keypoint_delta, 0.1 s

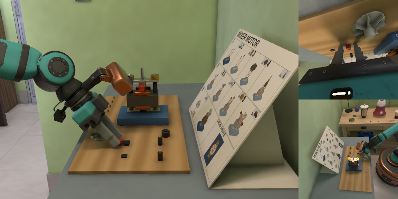R -96 352 686, 61 79 -3, 4 0 100, 32. Camera 379, -1 34 94, 100 3 0

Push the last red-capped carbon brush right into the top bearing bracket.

R500500500501499532499499468
